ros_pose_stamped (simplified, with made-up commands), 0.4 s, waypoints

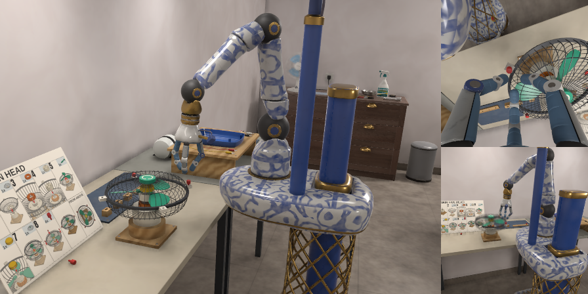R 301 216 210, 5 4 -100, 73 68 7, 25, tips 0 -21 147, 18 11 147, -18 10 146. Base. Camera -200 1497 682, 28 -92 -28, -95 -30 4
pose: {position: {x: 0.3006, y: 0.2163, z: 0.2100}, orientation: {x: 0.401, y: 0.916, z: 0.029, w: 0.015}}
gripper: {position: 0.0252}
thumb: {thumb_x: 0.0000, thumb_y: -0.0207, thumb_z: 0.1467}
index: {index_x: 0.0176, index_y: 0.0105, index_z: 0.1471}
middle: {middle_x: -0.0179, middle_y: 0.0100, middle_z: 0.1465}
base: {forward: 0.0000, left: 0.0000, turn_left: 0.000}

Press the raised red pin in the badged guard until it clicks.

pose: {position: {x: 0.2938, y: 0.2106, z: 0.1935}, orientation: {x: 0.389, y: 0.921, z: -0.001, w: 0.000}}
gripper: {position: 0.0251}
thumb: {thumb_x: 0.0000, thumb_y: -0.0203, thumb_z: 0.1466}
index: {index_x: 0.0175, index_y: 0.0105, index_z: 0.1471}
middle: {middle_x: -0.0183, middle_y: 0.0110, middle_z: 0.1463}
